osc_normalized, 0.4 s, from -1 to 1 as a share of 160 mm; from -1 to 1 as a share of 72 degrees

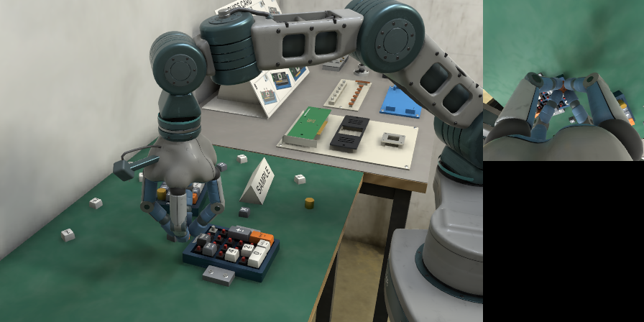R 496 -36 66, 1 0 -100, 0 -100 0, 11, tips 0 -16 156, 15 0 156, 0 15 156, -15 0 156. Base. Camera 405 638 530, 0 -89 -46, -100 -1 1

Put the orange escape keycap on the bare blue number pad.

[-0.113, -0.016, -0.060, 0.001, -0.003, -0.244, 1.00, 0.000, 0.000, 0.000, 0.000, 0.000, 0.000, 0.000, 0.000, 0.000, 0.000, 0.000, 0.000, 0.000, 0.000, 0.000]
